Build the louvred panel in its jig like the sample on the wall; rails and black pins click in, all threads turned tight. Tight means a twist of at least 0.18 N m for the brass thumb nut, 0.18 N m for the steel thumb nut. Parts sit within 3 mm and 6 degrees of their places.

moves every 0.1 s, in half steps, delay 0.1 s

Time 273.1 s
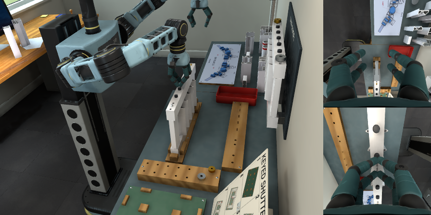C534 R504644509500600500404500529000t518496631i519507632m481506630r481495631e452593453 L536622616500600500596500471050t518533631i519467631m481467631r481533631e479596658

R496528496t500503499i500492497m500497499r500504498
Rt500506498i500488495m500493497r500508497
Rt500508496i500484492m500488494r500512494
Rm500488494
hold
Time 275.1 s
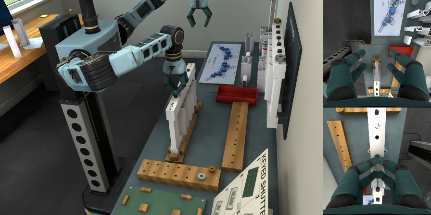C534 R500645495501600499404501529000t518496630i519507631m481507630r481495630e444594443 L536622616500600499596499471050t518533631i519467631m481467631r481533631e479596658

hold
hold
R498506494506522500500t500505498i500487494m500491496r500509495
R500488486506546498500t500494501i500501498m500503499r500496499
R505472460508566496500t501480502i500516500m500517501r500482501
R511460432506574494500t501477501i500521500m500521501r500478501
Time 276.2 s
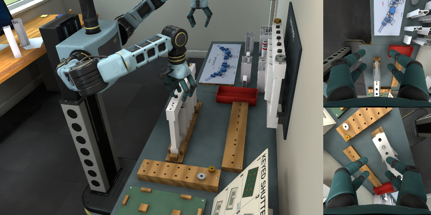C534 R505640476504600502432501574039t519473631i519528631m481527631r481473631e436595438 L536622616500600499596499471050t518533631i519467631m481467631r481533631e479596658

R552564387500538498500
R557584407500536496500
R561598423500532496500
R563608435500532496500
R563614441500530498500
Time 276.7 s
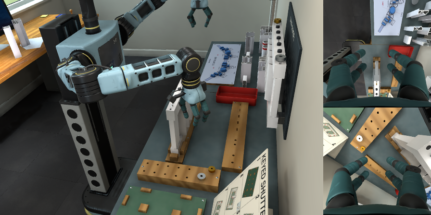C534 R516653454506600503454500589040t519472631i519528631m481528631r481472631e437601437 L536622616500600500596500471050t518533631i519467631m481467631r481533631e479596658

R561618445498530496500
R557620451500528496500
R547620461498522496500
R534614470498516496500
R520600482
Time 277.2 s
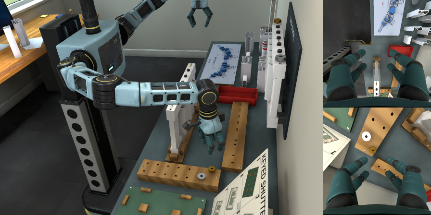C534 R528676443507600503473499596040t519472631i519528631m481528631r481472631e448611442 L536622616500600500596500471050t518533631i519467631m481467631r481533631e479596658

R510580492
R504552498
hold
hold
hold
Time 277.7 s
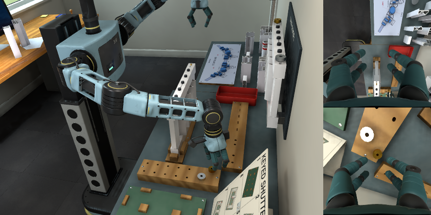C534 R531691441508600502477500597040t519472631i519528631m481528631r481472631e452619446 L536622616500600500596500471050t518533631i519467631m481467631r481533631e479596658

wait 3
R498498502
hold
hold
R498516502
R498530502
R498542502
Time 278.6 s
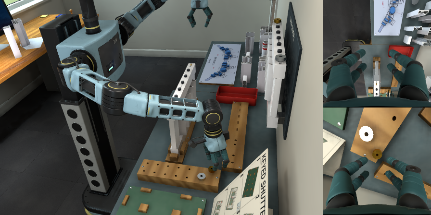C534 R531692441508600501477501597040t519472631i519528631m481528631r481472631e452619446 L536622616500600500596500471050t518533631i519467631m481467631r481533631e479596658

R496542500502500500500
R496530500
hold
hold
hold
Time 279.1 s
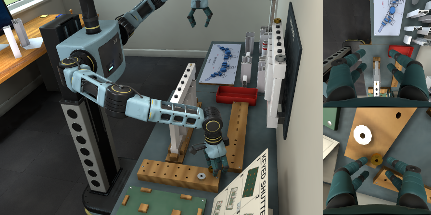C534 R531699441508600502477500597040t519472631i519528631m481528631r481472631e453623447 L536622616500600500596500471050t518533631i519467631m481467631r481533631e479596658

hold
Rt500512500i500488500m500488500r500512500
hold
R498498498t500509500i500491500m500491500r500509500
Rt500505499i500492498m500492498r500508498
Rt500509496i500484494m500486494r500514494
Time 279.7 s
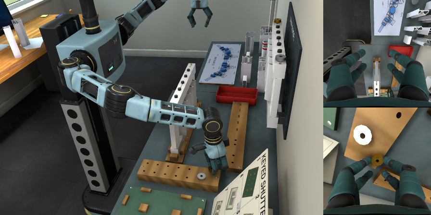C534 R531699441508600502477500597022t519482632i519520632m481517631r481483631e453623447 L536622616500600500596500471050t518533631i519467631m481467631r481533631e479596658

Rt500515493i500477489m500479490r500521490
Ri500477490
Rt500515495i500476490
hold
hold
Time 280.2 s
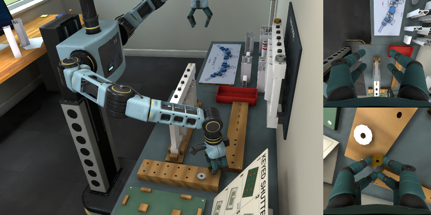C534 R531699441508600502477500597018t519484630i519518631m481506626r481494626e453623448 L536622616500600500596500471050t518533631i519467631m481467631r481533631e479596658

hold
hold
R496484502
R496462502
R496434516500496500500
R493416538500490500500
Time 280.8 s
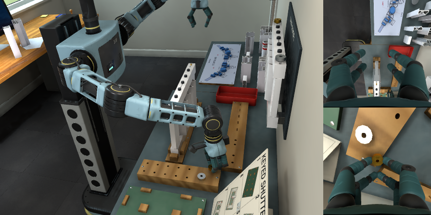C534 R531696441508600502477500597018t519484631i519518631m481506626r481494626e452622447 L536622616500600500596500471050t518533631i519467631m481467631r481533631e479596658

R491406566500482500500
R489408590500476500500e496444496
R489412606500472502500e498448504
R486416614500470502500
R486416618500470502500
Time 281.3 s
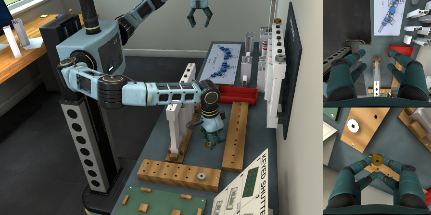C534 R530678456508600503464500593018t519484631i519518631m481506626r481494626e450612444 L536622616500600500596500471050t518533631i519467631m481467631r481533631e479596658

R486418618500470500500
R486418620502468500500
R486420620502468500500
R486420620502466502500
R486424622500466502500
